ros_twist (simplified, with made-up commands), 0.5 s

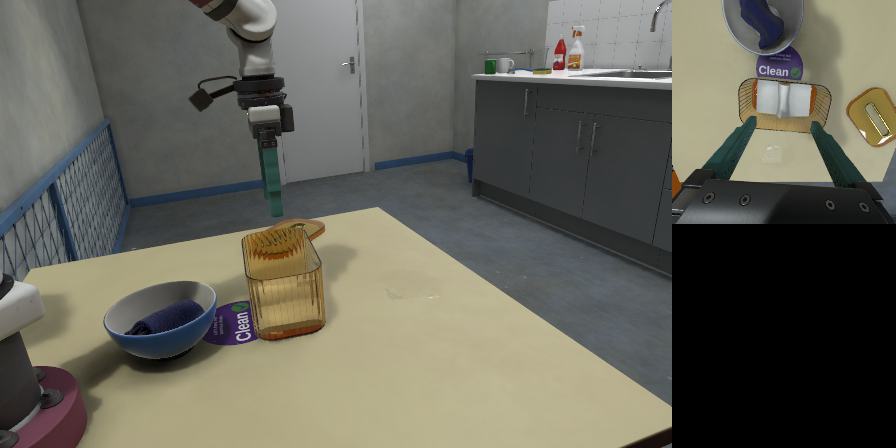R 367 -140 934, 0 0 -100, 77 64 0, 80. Camera -179 -524 1134, 83 43 -35, 44 -90 -7

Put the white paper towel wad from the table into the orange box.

twist: {linear: {x: 0.000, y: 0.001, z: 0.005}, angular: {x: 0.00, y: 0.00, z: 0.00}}
gripper: {position: 0.080}
